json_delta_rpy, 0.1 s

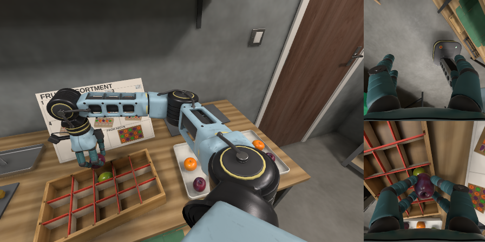R 514 -240 124, -1 0 -100, 65 -76 -1, 22, tips 19 -19 130, 19 19 131, -19 22 131, -19 -21 131. L 321 384 297, 0 0 -100, 0 -100 0, 112, tips 19 66 131, 19 -66 131, -19 -66 131, -19 66 131. Base. Head -62 38. Camera 93 -76 556, 37 -70 -61, -89 -46 0

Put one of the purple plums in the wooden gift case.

{"right": {"position": {"x": 10.9, "y": 20.3, "z": 0.1}, "rotation": {"roll": -0.4, "pitch": -0.2, "yaw": 2.9}, "grip": 0.07}}
